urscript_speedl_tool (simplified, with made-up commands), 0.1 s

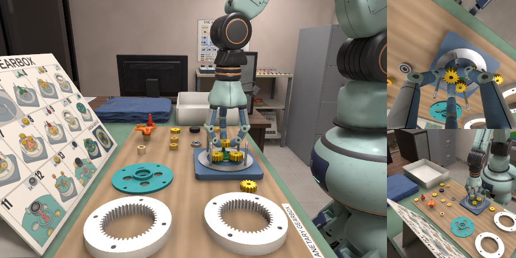R 80 222 591, 0 100 -1, 4 -1 -100, 24, tips 0 -21 146, 18 9 146, -17 10 146. Base. Camera 288, 0 31 95, 100 -1 0

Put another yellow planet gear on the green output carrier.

speedl(in_tool([0.000, -0.002, 0.022, 0.00, 0.00, 0.00]), a=5)
rq_move(237)
set_thumb([0.000, 0.000, 0.000])
set_index([0.000, 0.000, 0.000])
set_middle([0.000, 0.000, 0.000])
set_base([0.000, 0.000, 0.00])
